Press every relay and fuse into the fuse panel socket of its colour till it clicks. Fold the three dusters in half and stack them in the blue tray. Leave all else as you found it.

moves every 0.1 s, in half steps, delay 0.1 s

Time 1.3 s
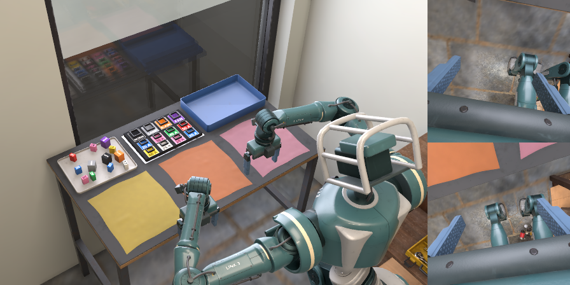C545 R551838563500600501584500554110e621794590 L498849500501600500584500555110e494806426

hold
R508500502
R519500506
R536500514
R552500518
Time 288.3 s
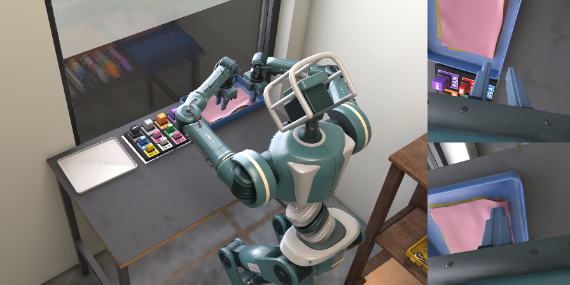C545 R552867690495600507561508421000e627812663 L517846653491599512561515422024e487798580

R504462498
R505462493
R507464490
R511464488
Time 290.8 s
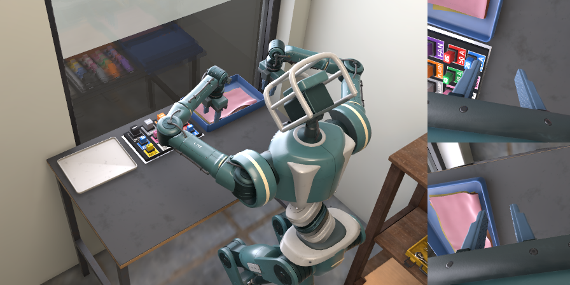C545 R566844677495600506566507425039e642804662 L506844632493599509566511425055e471798563

R531494478498494499500 L465494431497496498500
R532494476498494499511 L465494431495494497508
R532494476498494499500 L465494431495494497500
R532494476498494499510 L465494431497494498507
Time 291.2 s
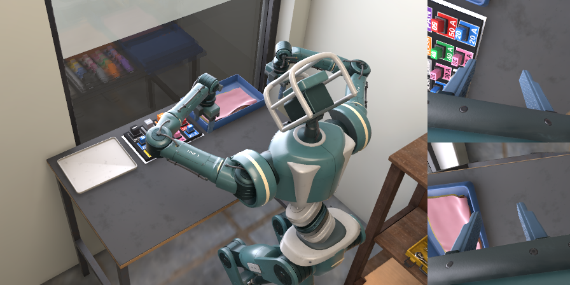C545 R573843672496600504568506427059e649804661 L499843618495600507568508428071e464798550

R532494476500494497500 L465494431497494498500
R532494476498494496511 L465494431497494498508
R532496476 L465494431497496498500
R533496477498496499511 L465494431497496498508e490496427
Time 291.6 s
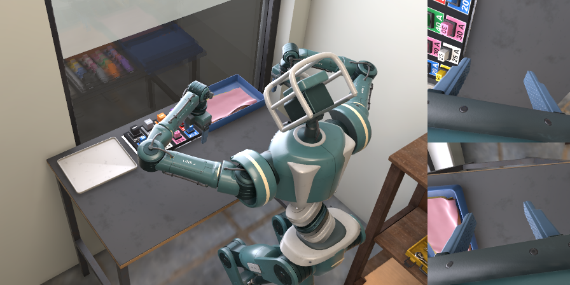C545 R580841667497600503572504430078e654804659 L492841603496600505572506431086e459799535

R533494477498494499500 L465494431497494498500
R531494478498494499511 L465494431497494498508
R532494476497494498500 L465494431497496498500
R532494476497494498508 L465494431495496497505
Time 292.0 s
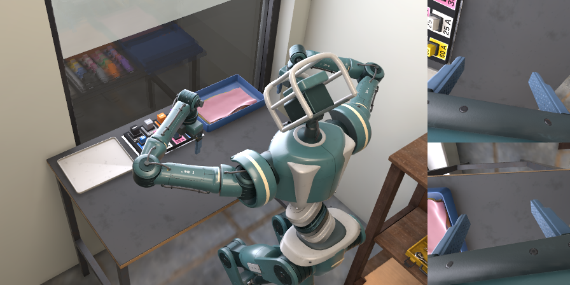C545 R586840662498600502574503433098e661804656 L484840589498600503574503433102e458800519

R528494478 L469494439497494498500
R523496482498496499504 L474496447497494498503
R519498487e518490488 L480496459
R514498490e513494492 L484498471
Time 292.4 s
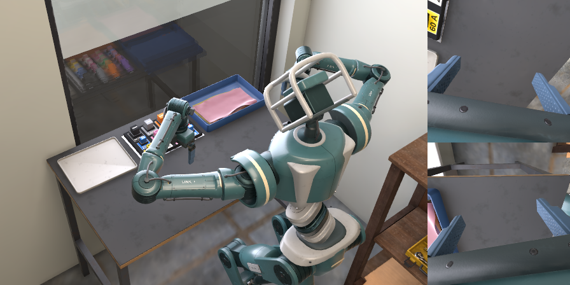C545 R592839658499600501576501435110e666804654 L478839576500600501577501436110e459801505

R506498495500498500500e508498496 L492498484
hold
hold
hold
